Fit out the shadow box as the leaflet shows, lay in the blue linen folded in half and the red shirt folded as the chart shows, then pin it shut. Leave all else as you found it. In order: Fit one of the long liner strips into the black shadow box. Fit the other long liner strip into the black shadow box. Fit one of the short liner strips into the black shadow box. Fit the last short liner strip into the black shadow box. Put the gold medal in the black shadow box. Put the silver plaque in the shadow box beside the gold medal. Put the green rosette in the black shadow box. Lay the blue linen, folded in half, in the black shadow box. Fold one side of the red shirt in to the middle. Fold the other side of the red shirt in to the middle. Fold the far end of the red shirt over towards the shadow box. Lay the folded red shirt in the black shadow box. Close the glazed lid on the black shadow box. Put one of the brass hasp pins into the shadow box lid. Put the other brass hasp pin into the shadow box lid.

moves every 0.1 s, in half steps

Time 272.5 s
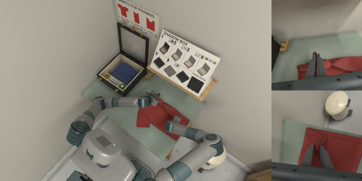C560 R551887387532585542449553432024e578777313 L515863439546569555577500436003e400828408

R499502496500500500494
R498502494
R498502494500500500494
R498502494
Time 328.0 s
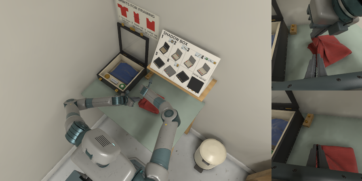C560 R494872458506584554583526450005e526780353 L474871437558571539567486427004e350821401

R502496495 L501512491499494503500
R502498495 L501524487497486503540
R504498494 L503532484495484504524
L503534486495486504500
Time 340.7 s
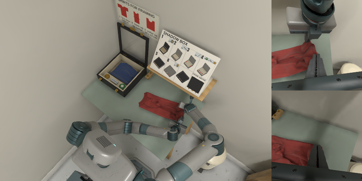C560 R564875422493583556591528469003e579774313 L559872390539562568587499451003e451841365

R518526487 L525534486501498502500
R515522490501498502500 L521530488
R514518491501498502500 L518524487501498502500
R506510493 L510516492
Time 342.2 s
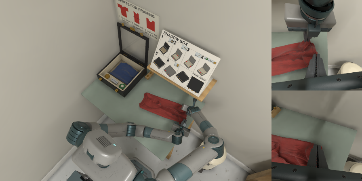C560 R568881420491582556591530470003e579779311 L564879387537562569588500453003e456839359

hold
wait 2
R492490501502500499500 L492486501501502497500
R486480503503502497500 L487474505e489500521
R482472505 L481464507500504496500e483500528
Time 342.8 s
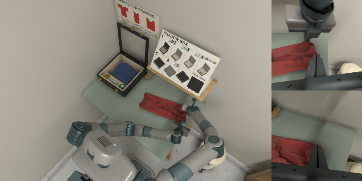C560 R567879420492582557591530470003e579778311 L563876388538562569588500452003e455840361

R481468505502502495500 L479458508
R481466505502502495500 L476456511499504496500
R480466503502502495500 L478456510
R481466505504504494500 L476456511500504496500
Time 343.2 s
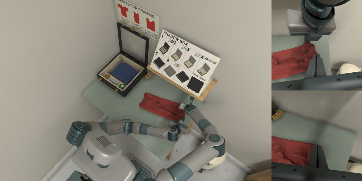C560 R564874421495581558591527469003e580773311 L559869390541562567586497450003e451840365

R479464508504504494500 L474454510500504496500
R476466509502504495500 L471454513500504496500
R474464510502502495500 L465454515500504496500
R469466509500502496500 L462454519499504496500e471498537
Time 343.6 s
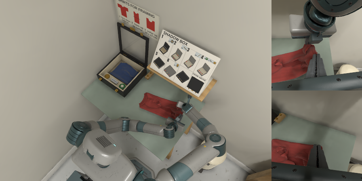C560 R560868423499581559591525467003e580771312 L555861392545560566585495447003e446841370

R468466512 L458456520e470498539
R465466515499502496500e486480525 L455454521499504498500
R463468516e483476530 L453456522497504499500
R461468517497502497500e482478531 L450456525497504499500
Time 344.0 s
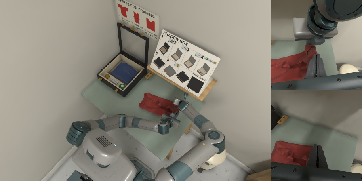C560 R555863426501581559591523466003e578768315 L547854396547561564583493445003e440841377

R461468517497502497500e481484529 L448458526497504497500
R460466519e478484532 L445458525
R458470518499502496500 L442460528497502497500
R454474520497502497500 L440466527497504499500
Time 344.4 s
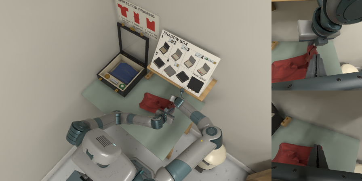C560 R548858429503582557591521465003e575765319 L538847401550561562582491443003e432840383

R451478523497502497500 L439470530497504497500
R450478525495502498500 L437474532497504497500
R446482527495502498500 L436476533497504497500e440498540
R443484526495502498500 L434480534496506500500
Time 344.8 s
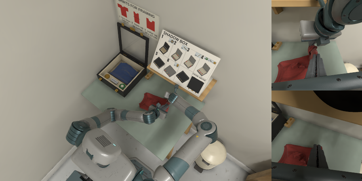C560 R539854434505584555591519463003e570762326 L527843407552562559580488441003e422840389

R445486525495502498500 L434484534495506498500
R447490524495502498500 L436490533495506498500
R449496524496502500500 L437498530495504498500
R453506522496502500500 L437508530495504498500
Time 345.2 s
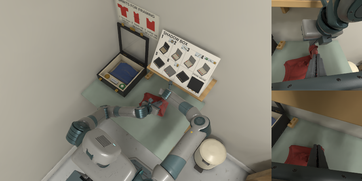C560 R530853439506585552590517461003e563762334 L516842413555563555578485439003e409839394

R454512520496502500500 L439516530495504498500e412490523
R458518518497502497500 L440524529495506498500e407488520
R458520518497502497500 L442526528493506498500
R460522517497502497500 L442528528493506498500
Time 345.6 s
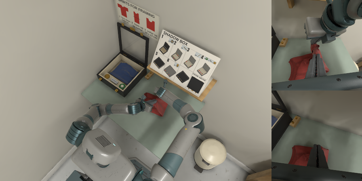C560 R523857443508587549590515459003e556764340 L505846418557564551576482437003e393838398

R461520517496502500500 L442528528492506497500
R461522515496502500500 L446530527492506497500
R464522513496502500500 L450532525492506497500
R469524514 L455534521495506498500
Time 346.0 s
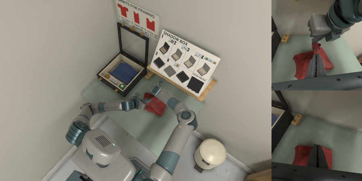C560 R516861446509588547590514458003e548768345 L496852424560566545573478435003e377835399

R473524513497502499500 L458536520495506498500
R474526510 L463540516495504498500
R475526507499502498500 L469542514493504498500
R478526509499500498500 L473542513493504498500
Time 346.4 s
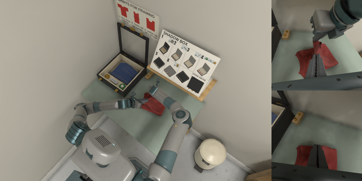C560 R511866449509588546589513457003e542772348 L490859427562566541571474434003e366833398

R479526508497500497500 L475542512494504500500
R481528507 L475542512496504500500e463482499
R481526507 L475542512496504500500
R483524506499502498500 L476540509495504498500
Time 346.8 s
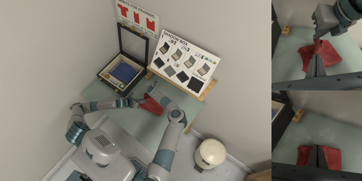C560 R508871451510589544589511457003e535776350 L485867430563568538569472433003e359830397

R482524505 L478538509495504498500
R482524505499502498500 L478536509495504498500
R482522505 L478536509496504500500
R484522504497502499500 L479534508496504500500
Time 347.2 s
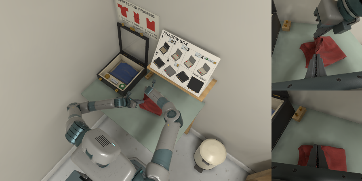C560 R505876452512589543589510456003e530779352 L481874432565568534567469433003e354828396

R484520504 L482532509496502500500
R487518505 L481530507496502500500
R486518503 L481528507496502500500
L488518502
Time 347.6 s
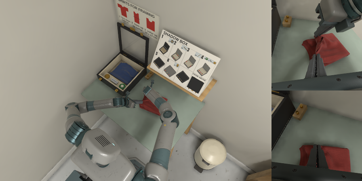C560 R503880453512590542589509455003e525783353 L478879434566569531566467433003e351826396

R496504500 L494508500
R499498496
hold
L501498497
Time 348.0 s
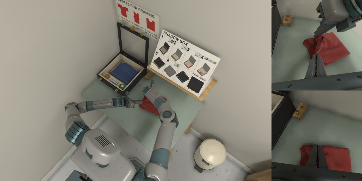C560 R502880453512590542589509455003e524784353 L478880434566569531566467433003e351826396

hold
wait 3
R505498496 L502496495
hold
hold
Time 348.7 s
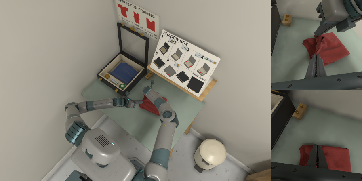C560 R503880453512590542589509455003e524784353 L478880434566569531566467433003e351826396

L501498497
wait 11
R495500498497500499500 L497502497499502496500
R489502500 L491506499498504494500
R485504501 L487508501498506494500
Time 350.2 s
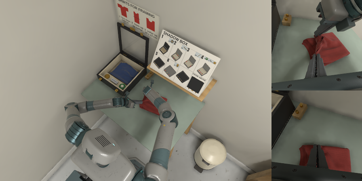C560 R502881454512590541589509455003e522784353 L478881433567568530565465433003e350826396

R486504503500500500511 L488506502498506494500
R490502502 L492502501
R494500500502500499511 L497500499
R496498500
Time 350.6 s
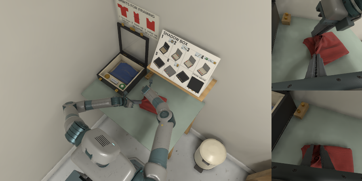C560 R500882455512590541589509455025e520785354 L476882434569567527563463431003e348824396

R496496500500500500512
R496496500
R496496500
R497496497
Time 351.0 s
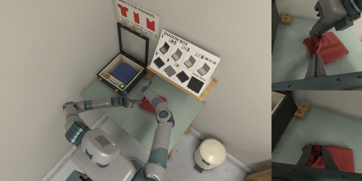C560 R499882455512590541589508455037e518786354 L476882434569567527563463431003e348824396

R499494496502500499504
hold
R501492497
R500482496
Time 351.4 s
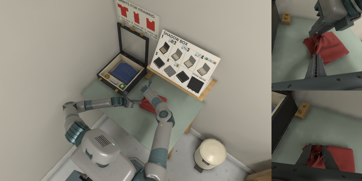C560 R499881455513590542589508455041e519785354 L476882434569567527563463431003e348824396

R502470495
R503460492
R505456492
R505452492
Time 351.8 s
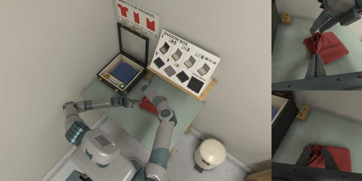C560 R500876455513590542589508455041e522781354 L476882434569567527563463431003e348824396

R505454492
R503466492
hold
R500492496
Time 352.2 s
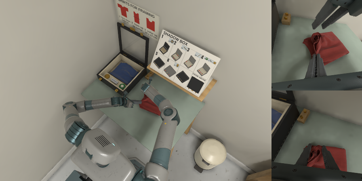C560 R500870454513590542589509455041e525776354 L476882434569567527563463431003e348824396

hold
hold
hold
R518504487502498506486
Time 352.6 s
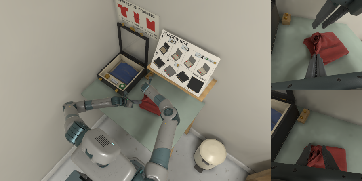C560 R500870454512590542589509455038e525776354 L476882434569567527563463431003e348824396

R534510476504494511472
R549516466508492514500
R549518464508492516494
R543520467508494514500
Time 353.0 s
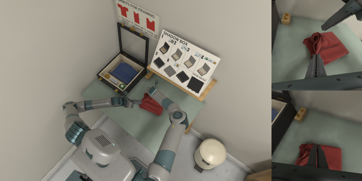C560 R508873449503589546590518459004e538777349 L476882434569567527563463431003e348824396

R532526473507494512500
R519536482
R509544490
R500544496
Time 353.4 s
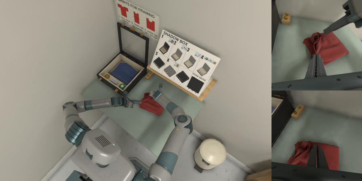C560 R512879447499588548590522462004e544782344 L476882434569567527563463431003e347823396

R491538499
R481524505
R472510511
R464502513
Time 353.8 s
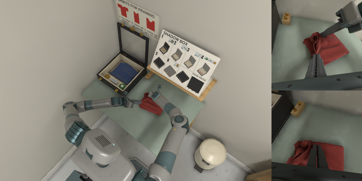C560 R508884448499588548590522462004e540786345 L476882434569567527563463431003e348823396

R463500514
R463498514
R463498514
R463498516
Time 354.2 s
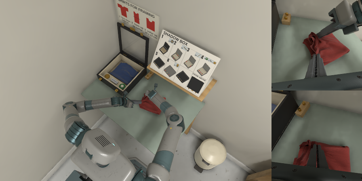C560 R502884451499588548590522462004e534787348 L476882434569567527563463431003e348824396

R463498516
R463498516
R463498514
R460498513
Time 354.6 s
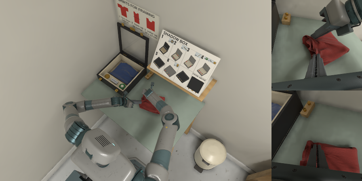C560 R495884455499588548590522462004e526789350 L476882434569567527563463431003e348824396

R463498514
R461496515
R464496513
R468490510
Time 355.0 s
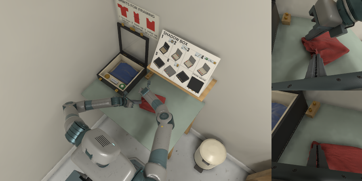C560 R489884458499588548590522462004e519790353 L476882434569567527563463431003e348824396

R475482507
R484466502
R495452498
R502442493
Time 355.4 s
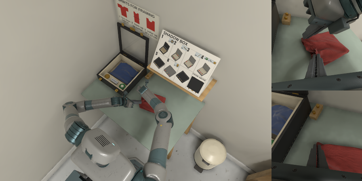C560 R486879459499588548590522462004e517787354 L476882434569567527563463431003e348824396

R505440492
R503456492
hold
hold
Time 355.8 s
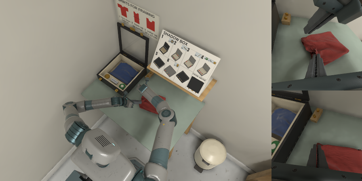C560 R486872458499588548590522462004e522782354 L476882434569567527563463431003e348824396

hold
hold
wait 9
R501496497 L499496498500500500529
R503496497501500502504 L497496499500500500531
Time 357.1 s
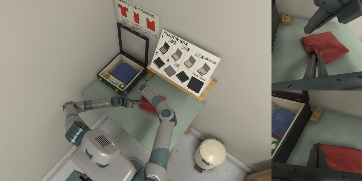C560 R486872458499588548590522462004e522781354 L476882434569567527563463431023e348824396

R505494496 L496492500
R510494492500500500505 L495488498
R515490490 L494480496501498502500
R524488489499500498505 L492472495504496505500
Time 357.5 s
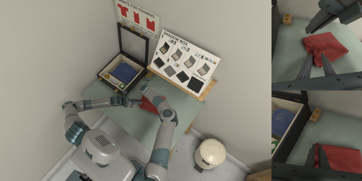C560 R488871458499588548590522462016e524781354 L475880434569567528563464432034e347823397

R530484489499498498500 L491460493507494506500
R535482485499498498507 L492456490507494506503
R539482483499498498500 L501454487507492508500
R540482483499498498506 L514460482507490508500
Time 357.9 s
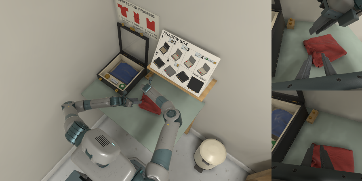C560 R494869456499588547590521463029e529778352 L474873433565569533567469433037e346822397

R544486481 L532468477510488509500
R543488479499500498507 L546474474511486511503
R545490479499500498500 L553476469511484511500e590556496
R543490477499500496506e531484486 L554476469511484513500
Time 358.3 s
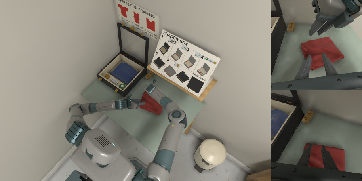C560 R502867453500588547591520463042e536776350 L481869429557570542575477437040e357831395

R547490478e530484489 L553476469511484511500
R541490478 L549476471511484511500
R530492484 L535482478507488508500
L518490487504494505503
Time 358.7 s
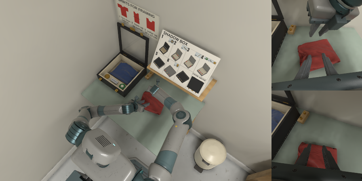C560 R509866450501588547591519463042e542773347 L489865424549571551581485443040e373838393

hold
R499498496499498498500
hold
hold
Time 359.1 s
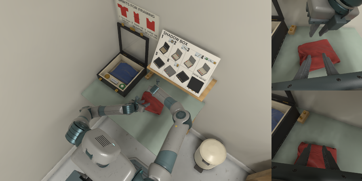C560 R508866450501589546591518463042e542773347 L489865424548571551581486443043e375839393

hold
hold
hold
hold
R522486468500502500500 L505498496500498500500
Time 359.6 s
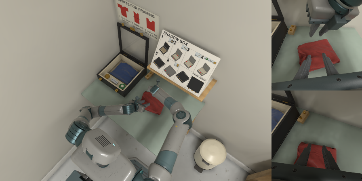C560 R509866449501589546591518463042e542773347 L489865424548571551581486443043e375839393

R546476440500504500500 L511498494499498503500
R564468416500506500500 L516498492500496504500
R568466410501506502500 L518498491500496504500
R566468409501506502500 L517500494500496504500
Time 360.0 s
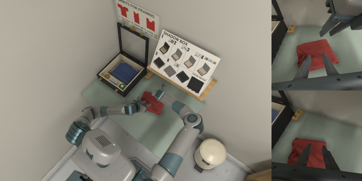C560 R519861436503588547590518460042e555767339 L492865423546572552582487445043e379840393

R565468411 L515500494500496504500
R563468412500504500500 L513500495500496504500
R567468411499506498500 L515500494500494504500
R564472405499508498500 L517500494498494505500
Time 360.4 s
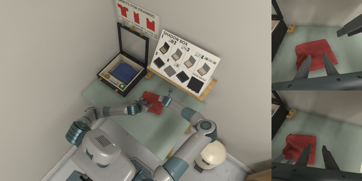C560 R530856421504588547589518458042e570761327 L494866423542574552584489447043e384841393

R563476401497508499500 L521500494498494505500
R562482393497510499500 L525500499498494505500
R561488389496512500500e557480419 L528502500496494506500
R559494384495514498500e552482418 L529504502497494508500
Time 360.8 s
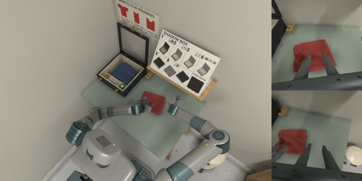C560 R541853402508589545586517452042e581758312 L499866423538576552587491451043e392842392

R557494384495514498500 L529504502497494508500
R556496382493514498500 L530504501497494508500
R556494382493516498500 L529504502497494508500
R558494382493516498500 L530504501497494508500
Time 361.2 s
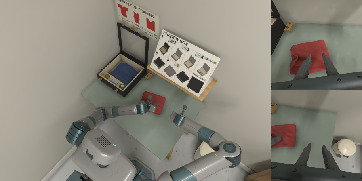C560 R551852382513590542581514444042e589755296 L504867424532579552589494454043e402842392

R558494382495516498500e535490401 L529506502497494508500
R556494382495514498500e529488401 L530504501497494508500
R555494385495514498500 L529504502497494508500
R556496382493514498500 L529504502495494508500
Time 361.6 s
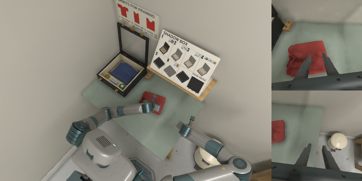C560 R561852361517591538576512436042e595754277 L510869424526582551591498458043e411841392

R556496382493516498500 L527504503497494508500
R551498382493516498500 L525508503497494508500
R546500380493516498500e506496391 L520512503498496507500
R542502379493516498500e501512380 L519514504498498505500
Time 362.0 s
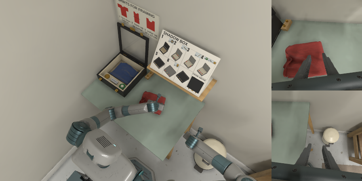C560 R571851340521592533570509429042e598754256 L515871425520584550592501460043e419840391

R541502377493518498500e495522374 L516516503498498505500
R541504377493518498500e488522372 L514516503498498505500
R543504377493518498500 L517516504498498505500
R544504379493518498500 L517518504498498505500
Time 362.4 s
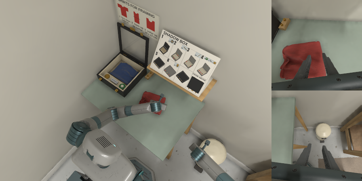C560 R578852319525593527562506422042e595757233 L518874425517585549592504462043e424839390

R540504380493518498500 L517518504496498506500
R539502383493518498500 L514518503496498506500
R537502388493518498500 L514518503498498505500e526488501
R532502398493516498500 L510520503498498505500
